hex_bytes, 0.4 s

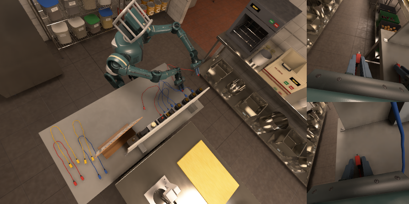R 533 1252 721, 46 68 -57, -77 0 -63, 24. L 683 1168 878, 46 68 -57, -78 0 -63, 13. Base. Camera 1267, 17 90 40, 98 -19 0

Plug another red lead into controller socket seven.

8017FF7FA800800800FFF800800800800800800FFF800800800
